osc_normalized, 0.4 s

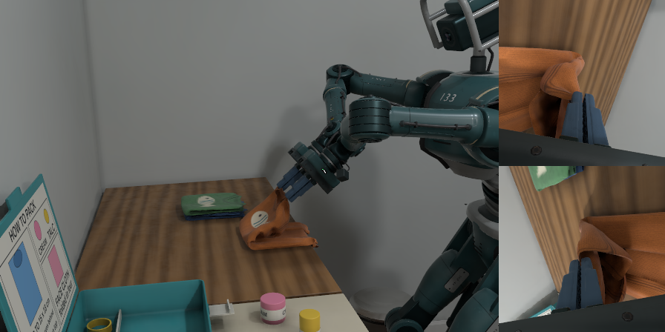R 518 -98 130, 76 11 -64, -64 -8 -76, 2. L 502 11 133, 77 10 -63, 63 8 77, 2. Base. Camera 610 1450 579, 0 -97 -24, -100 1 -3

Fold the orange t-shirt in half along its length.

[-0.165, -0.022, -0.162, 0.016, -0.174, 0.003, 1.00, -0.166, -0.020, -0.170, 0.029, -0.167, 0.005, 1.00, 0.000, 0.000, 0.000]
